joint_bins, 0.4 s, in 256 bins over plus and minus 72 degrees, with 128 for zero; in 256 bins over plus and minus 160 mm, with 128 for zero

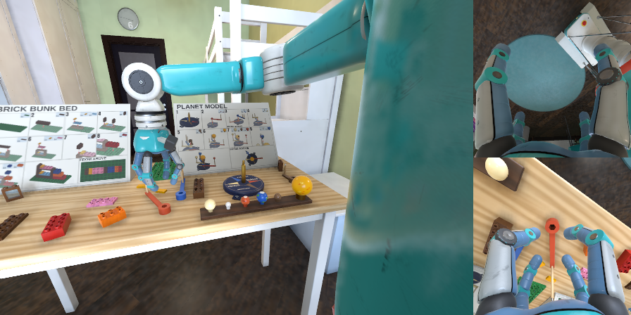R joints 73 59 -69 95 85 -85 16, 500 -293 89, 1 0 -100, 82 57 1, 46, tips 0 -30 123, 30 0 123, 0 29 123, -30 0 123. L joints 106 76 -66 130 -57 94 -10, 306 202 321, -1 1 -100, 0 -100 -1, 126, tips 0 73 123, 73 0 123, 0 -73 123, -73 0 123. Torso joints 366. Base. Head -55 17. Camera 132 -94 265, 55 -78 -30, -82 -58 -1

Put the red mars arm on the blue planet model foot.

125 126 127 126 125 131 127 93 128 128 128 128 128 128 128 128 128 128 128 128 128 128 128 128 128 128 128 255 128 128 128 128 128 128 128 128 128 128 128 128 128 128 128 128 128 128
